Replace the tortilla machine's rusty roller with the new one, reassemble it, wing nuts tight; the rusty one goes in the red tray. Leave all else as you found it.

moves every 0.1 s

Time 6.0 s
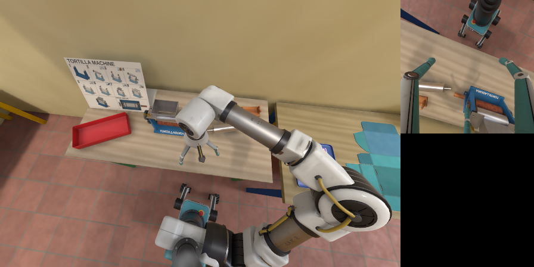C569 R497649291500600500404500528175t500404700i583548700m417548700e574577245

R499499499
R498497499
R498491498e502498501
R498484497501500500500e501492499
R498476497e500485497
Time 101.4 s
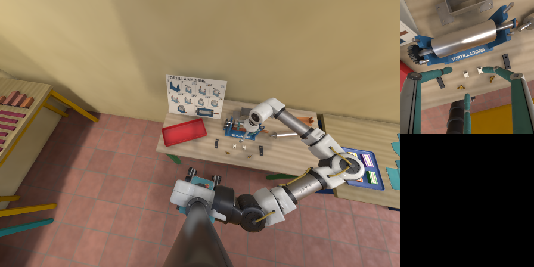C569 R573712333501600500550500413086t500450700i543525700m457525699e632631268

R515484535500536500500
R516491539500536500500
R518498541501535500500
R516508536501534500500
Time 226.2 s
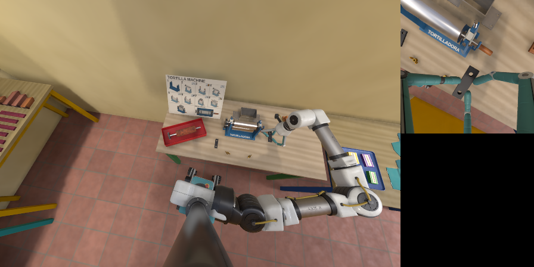C569 R614710328497600503599503485027t500478667i516511667m483511667e642639239

R480470560501502499500
R480485562
R482502553
R486514540501501500500
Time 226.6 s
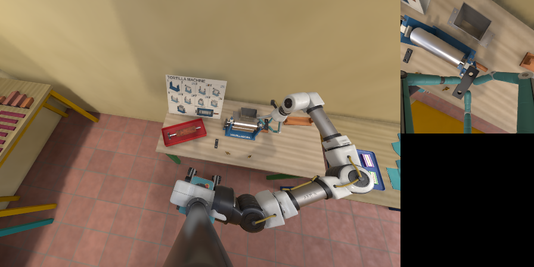C569 R609706346498600503599503484027t500478667i516511667m483511666e637633257

R491518523
R496515511
R498509503
hold
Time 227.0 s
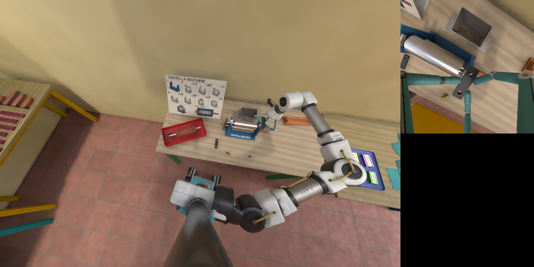C569 R608711350498600504599503483027t500478667i516511667m483511667e635634262

R498501499501500499500
hold
hold
R499498499
Ri498496498
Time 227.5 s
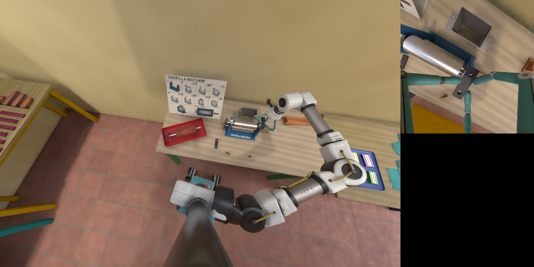C569 R608712350498600504599502483027t500478667i516511667m483511667e635634262

R499500499499500497500
R499502499498499494500
R498505499497499493500e494494511
R498506500
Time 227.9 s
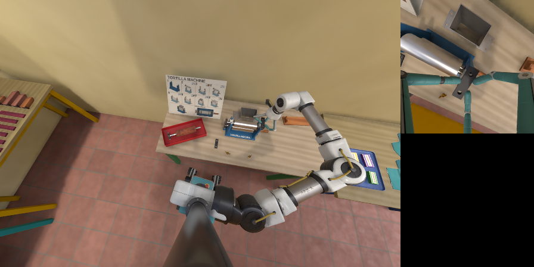C569 R608713350503600503599498484027t500478667i516511666m483511666e634633264

R498506499
R499506499
R499506499
R499507499
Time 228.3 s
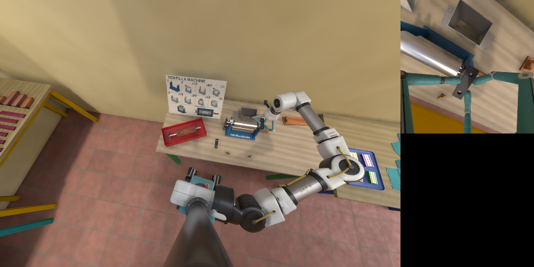C569 R608715351505600501599496484027t500478667i516511666m483511666e634633266

R499506499
R499507499
R498506499
R498506499
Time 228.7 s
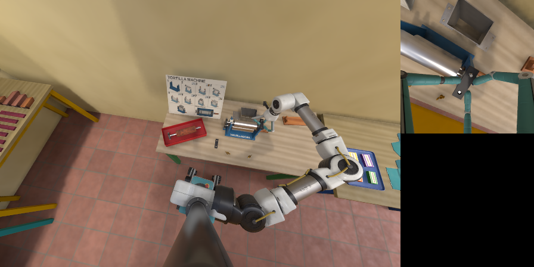C569 R608718351505600501599496484027t500478667i516511666m483511666e634634266

R498506499
R499505499
hold
hold
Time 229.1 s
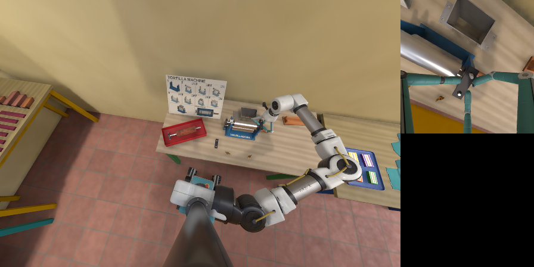C569 R608720350505600501599496484027t500478667i516511666m483511666e634635266

hold
hold
Rt500502499i499498499m501499499
Rt500500501i499500500m501500500
Rt500499500i501500500m499500500
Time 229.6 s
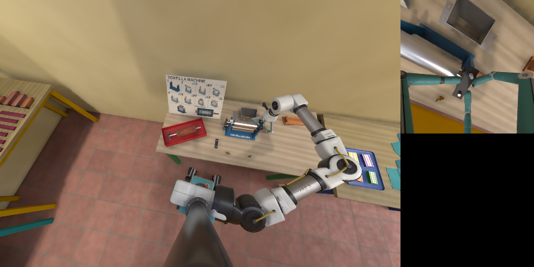C569 R608720350505600501599496484028t500477668i516511666m484511667e634635266

Rt500498500i502501500m498501500
Rt500498499i503501500m497501500
Rt500497499i503502500m497502500
Rt500498500i504502501m496501501
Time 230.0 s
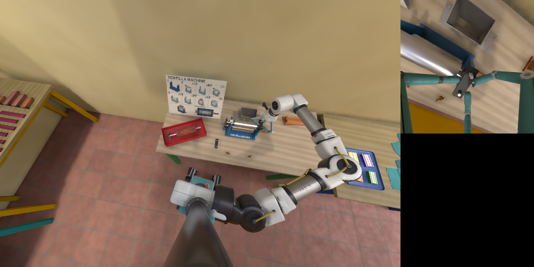C569 R608720350505600501599496484034t500475667i519513667m481513667e634635266

hold
Ri503500501
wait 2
R498494500m499500500
R498487499
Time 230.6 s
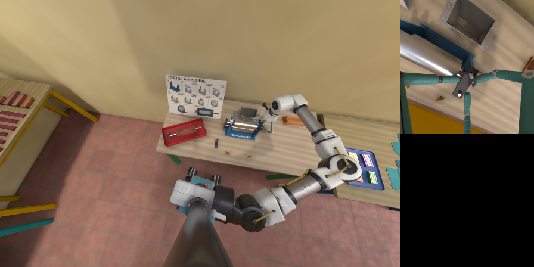C569 R608720350505600501599496484038t500474668i522513668m478513667e634635266

R498479500
R496473498t500498500i502501500m498501500
R484468495
R468467490500500501500
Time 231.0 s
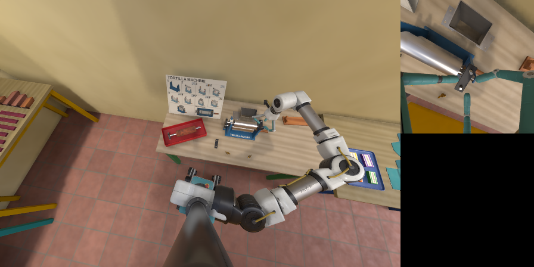C569 R607713350505600502599496484042t500472668i523514668m476513668e634633265

R451473485e495485502
R439482481
R432492479499501501500
R429498478499501502500
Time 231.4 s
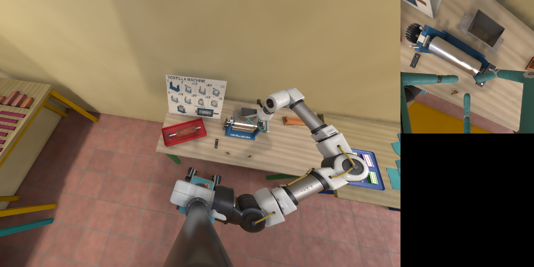C569 R591706345504600502599496484043t500472668i524514668m476514668e632628267

R428502478
R429506478e487495521
R429511478500500502500e485494523
R430516478
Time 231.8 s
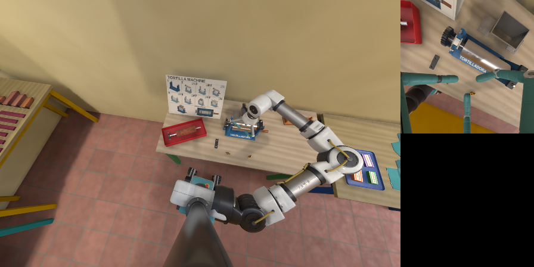C569 R568708339503600501599498483043t500472668i524514668m476514668e627626274

R432523479500500503500
R435529480
R441537481499501503500
R446545483
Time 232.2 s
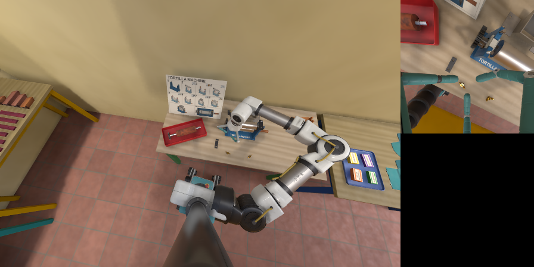C569 R548717333500600501599500483043t500472668i524514668m476514668e621627285

R455554485500501503500e480521530
R464560488500500503500
R475564491
R484564494500500502500
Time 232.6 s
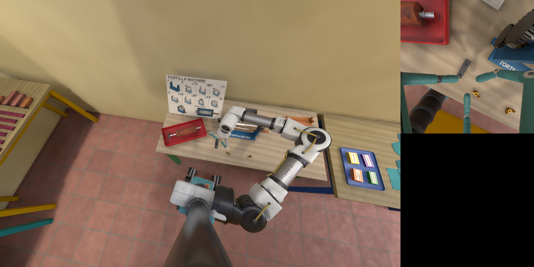C569 R536734328498600500598502483043t500472668i524514668m476514668e614633294

R491557497
R495548498
R498534499
R499522498
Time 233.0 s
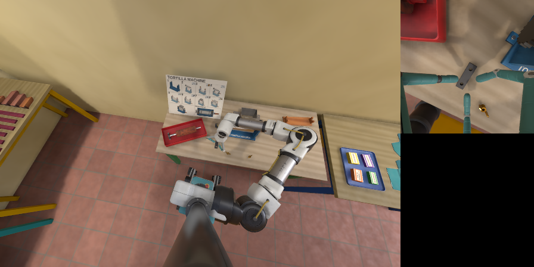C569 R534751327497600500598503482043t500472668i524514668m476514668e612643298

R499512499
hold
hold
hold
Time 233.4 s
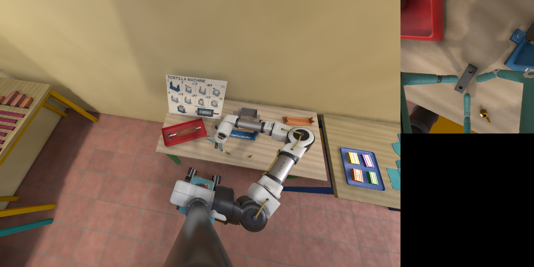C569 R534754327497600501598503482043t500472668i524514668m476514668e612645298

hold
R499504500
R499508500
R499512500
R499512499
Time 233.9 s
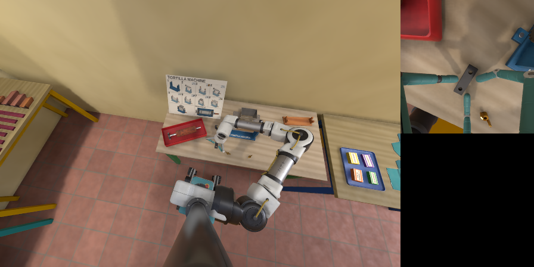C569 R534756327497600500598503482043t500472668i524514668m476514668e611646299

R499509499
R499506500
R499503500
hold
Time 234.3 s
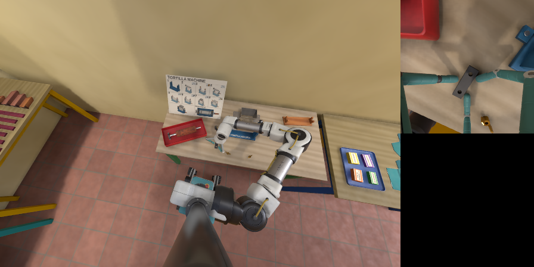C569 R534759327497600501598503482043t500472668i524514668m476514668e611648299

R499500499
Rt500503500i497499500m503499500
Rt500505500i496497500m504498500
Rt500505500i496497500m504498500
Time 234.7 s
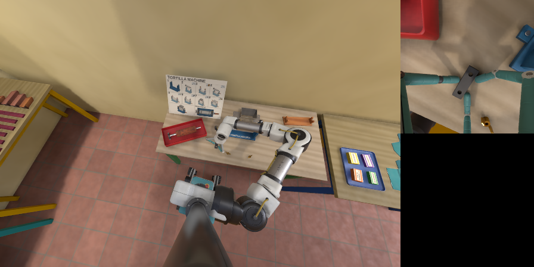C569 R534759327497600501598503482036t500476668i521512668m479512667e611648299

Rt500505500i496497500m504497500
Rt500505500i495498500m504497500
Rt500500499i499500500m504497500
Ri501500500m505497500
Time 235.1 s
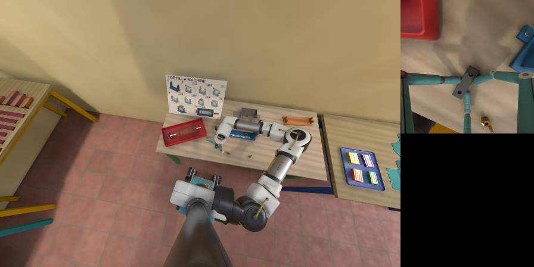C569 R534759327497600501598503482030t500477668i518511668m482510668e611648299

Rt500503499i498498499m501499499
Rt500507498i495496498m502498498
hold
hold
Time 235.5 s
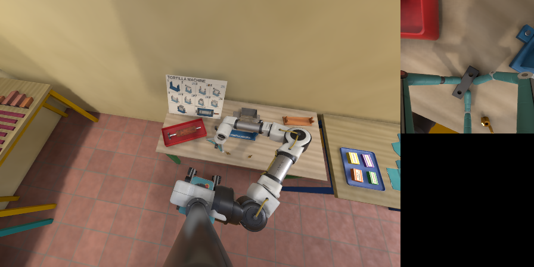C569 R534759327497600501598503482027t500478668i516511668m484511667e611648299

Ri498496498m502497498
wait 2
R499488499e502493497
R499476500e506483494
R500456501
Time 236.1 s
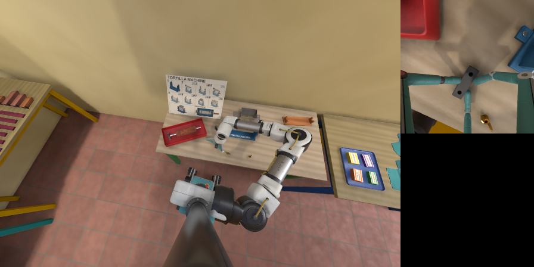C569 R534757327497600501598503482027t500478668i516511667m484511667e611647299

R501442502501500500500
R502431504m501496499
R504426507
R507425510500499500500e511464480
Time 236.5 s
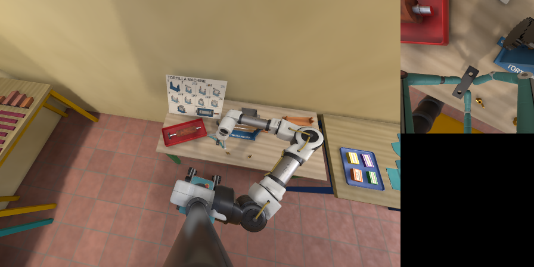C569 R535738329497600502598504482027t500478668i516511667m484511667e614636295

R511426515e509465480
R516430521501499499500i500495499
R521435528501499499500
R528445537
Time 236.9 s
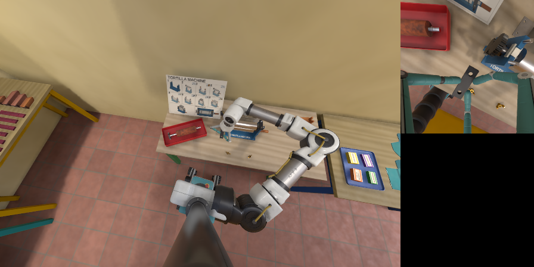C569 R540716336497600502599503483027t500478668i516510667m484510667e617626289

R534455545501499499500i497497498m502497498
R539471550
R540485551502499499500
R534502544e501509503
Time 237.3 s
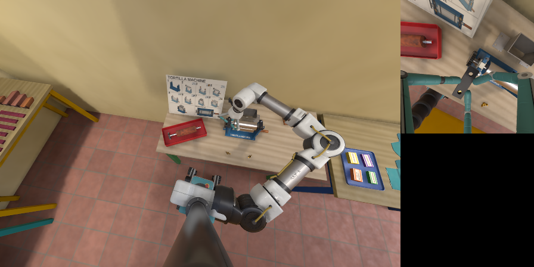C569 R551705351497600503599503484027t500478668i515511667m484511667e617625288

R526514533e501512504
R515519520e500510504
R506517509
hold
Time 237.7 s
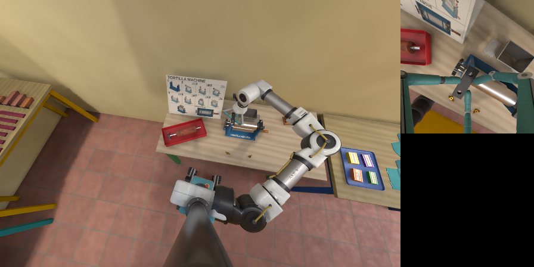C569 R558710359498600504599503485027t500478668i515511667m484511667e617628289

R499504500
R498500499501500500500
hold
hold
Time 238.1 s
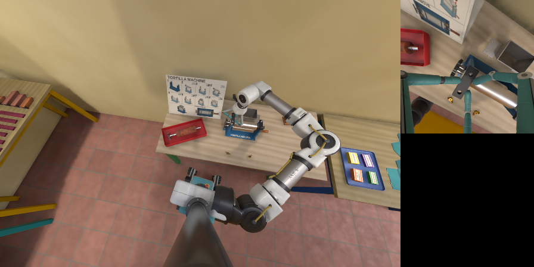C569 R558711359498600505599503485027t500478668i515511667m484511667e617628289

hold
R499500499500500499500
R499502499498501497500
R500504499497501496500
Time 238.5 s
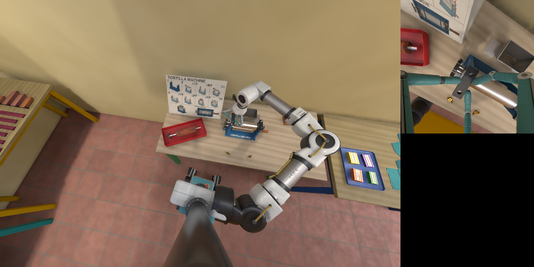C569 R558712359499600504599502484027t500478668i515511667m484511667e617628289

R499505500497501496500
R499506499
R499506499
R499507499i498495498
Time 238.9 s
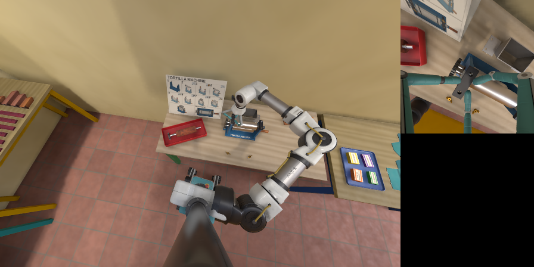C569 R558714359502600502599499484026t500478668i515511667m484511667e615628291

R499507499
R499507499
R499507499
R499507499
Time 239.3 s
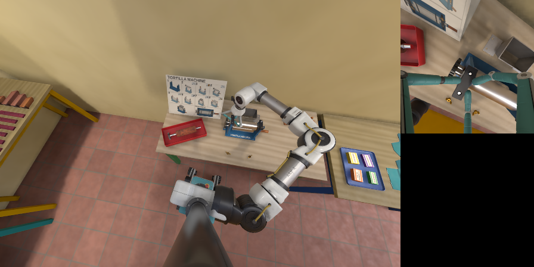C569 R559717359502600502599498484026t500478668i515510667m485511666e615629291

R498507500
R499506500
R499506500
R499504500i500496499m501497499
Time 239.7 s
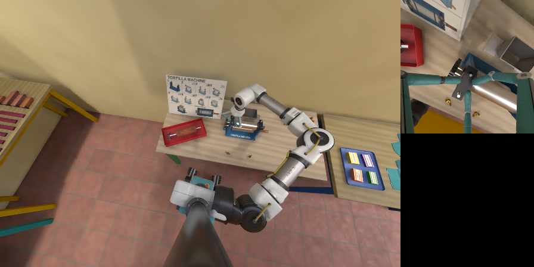C569 R559719359502600502599499484026t500478668i514510667m485511666e615630292

hold
hold
hold
Ri499497499m502497499
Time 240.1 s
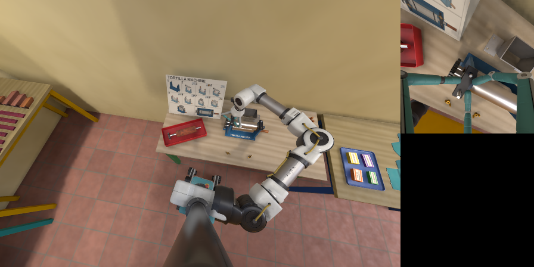C569 R559720359502600502599498484025t500478668i515510667m485510667e615631292

hold
hold
Rt500504498i500498499m500498499
Rt500500499i504500500m497500500
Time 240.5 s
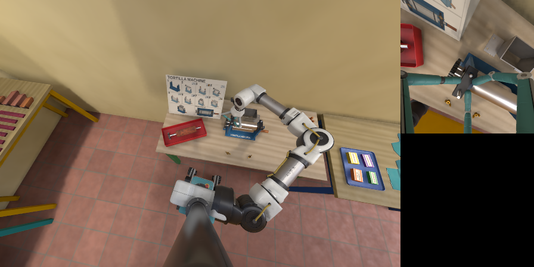C569 R559720359502600502599499484025t500479667i514511667m485511667e615631292

Rt500496500i507502501m493502501
Rt500495500i508502501m493502501
R498499499i506502500
Ri502501500m498501500
